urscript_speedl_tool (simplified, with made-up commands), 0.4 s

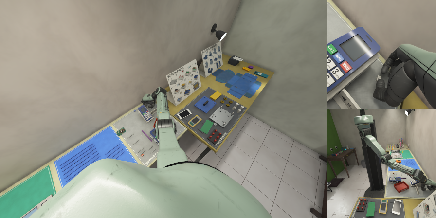R -147 794 663, -5 100 3, -88 -6 47, 8, tips 22 37 129, 24 75 131, 8 52 90, -13 49 80. Base. Head 40 52. Camera 805, 0 78 62, 100 0 0

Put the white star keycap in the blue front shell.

speedl(in_tool([0.004, -0.001, 0.015, 0.00, 0.00, 0.00]), a=5)
rq_move(239)
set_thumb([0.000, 0.000, 0.000])
set_index([0.000, 0.000, 0.000])
set_middle([0.000, 0.000, 0.000])
set_ring([0.000, 0.000, 0.000])
set_base([0.000, 0.000, 0.000])
set_head([0.00, 0.00])
